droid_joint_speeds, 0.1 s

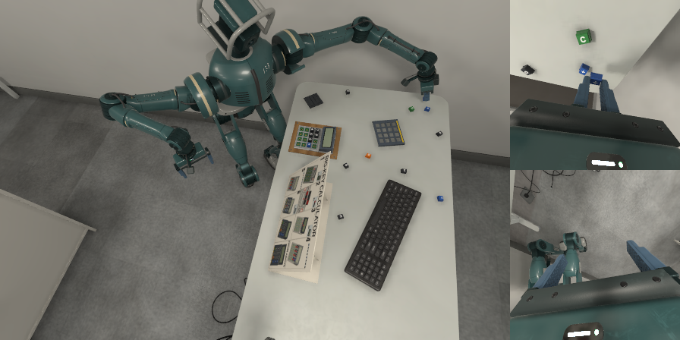R joints 25 113 -14 133 -66 85 -146, 277 -365 186, 0 0 -100, 0 -100 0, 110. L joints 96 80 -107 60 85 -62 32, 449 709 65, 25 28 -93, -75 66 0, 19. Torso joints 264. Base. Camera 895 -316 1134, -45 13 -88, 49 87 -12

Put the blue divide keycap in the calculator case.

[0.00, 0.00, 0.00, 0.00, 0.00, 0.00, 0.00, 0.00, 0.12, 0.03, 0.18, 0.85, -0.41, -0.40, 0.78, 0.85, 0.000, 0.000, 0.000, 0.00]
